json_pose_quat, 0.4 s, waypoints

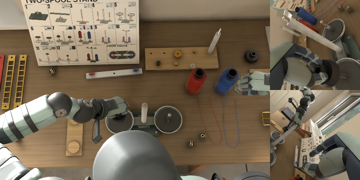R 381 -284 1072, 8 42 -90, 20 88 43, 7, tips 13 25 104, 13 53 106, 6 36 62, -9 33 55. L 368 89 917, 6 0 -100, -42 91 -2, 17, tips 13 -25 104, 18 -52 105, 4 -55 105, -10 -48 102. Base. Camera 77 30 1935, 35 0 -94, -3 -100 -1
{"right": {"position": [0.381, -0.284, 1.072], "rotation": [0.019, 0.105, 0.970, 0.217], "gripper": 0.007, "thumb": [0.013, 0.025, 0.104], "index": [0.013, 0.053, 0.106], "middle": [0.006, 0.036, 0.062], "ring": [-0.009, 0.033, 0.055]}, "left": {"position": [0.368, 0.089, 0.917], "rotation": [0.028, -0.217, 0.976, -0.004], "gripper": 0.017, "thumb": [0.013, -0.025, 0.104], "index": [0.018, -0.052, 0.105], "middle": [0.004, -0.055, 0.105], "ring": [-0.010, -0.048, 0.102]}, "base": [0.000, 0.000, 0.000]}

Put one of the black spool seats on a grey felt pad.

{"right": {"gripper": 0.008, "middle": [0.005, 0.037, 0.061]}, "left": {"position": [0.368, 0.090, 0.909], "gripper": 0.002, "thumb": [0.013, -0.036, 0.101], "index": [0.017, -0.045, 0.103], "middle": [0.003, -0.051, 0.104], "ring": [-0.010, -0.049, 0.102]}}
